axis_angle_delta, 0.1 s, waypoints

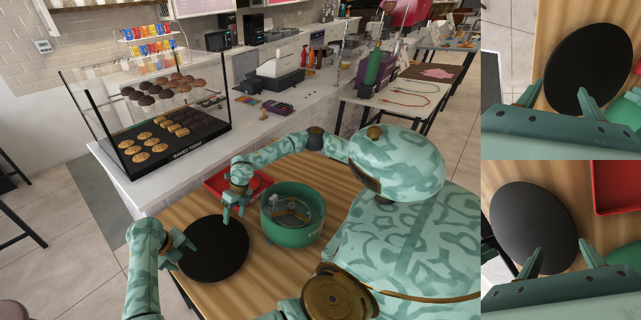R 532 125 70, 0 32 -95, 0 -95 -32, 68. L 533 345 68, 0 -31 -95, 0 -95 31, 69. Base. Camera 90 442 730, 61 -52 -59, -69 -72 -8

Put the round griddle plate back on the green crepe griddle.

right position: 0.2 0.0 -1.0; rotation: -0.12 -0.13 -0.98 0.3
left position: 0.1 -0.1 -1.0; rotation: -0.95 -0.29 -0.07 0.7
base: -0.1 0.0 0.0
